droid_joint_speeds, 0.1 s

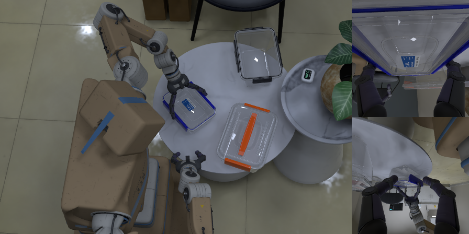R joints 76 3 -101 104 -35 -21 -16, 243 144 114, -10 70 -71, -99 -14 0, 55, tips 0 -36 146, 0 36 146. L joints 116 121 -142 131 -38 -5 -49, 231 365 81, 40 -43 -81, 73 68 0, 126, tips 0 82 141, 0 -80 142. Torso joints 225. Camera 368 -532 1945, -9 41 -91, 99 8 -6

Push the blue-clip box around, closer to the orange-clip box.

[0.00, 0.00, 0.00, 0.00, 0.00, 0.00, 0.00, 0.56, 0.000, 0.000, 0.000, 0.000, 0.000, 0.000, 0.07, -0.31, -0.13, 0.00, -0.02, 0.08, -0.12, 0.00, 0.000, 0.000, 0.000, 0.000, -0.016, 0.001, 0.000]
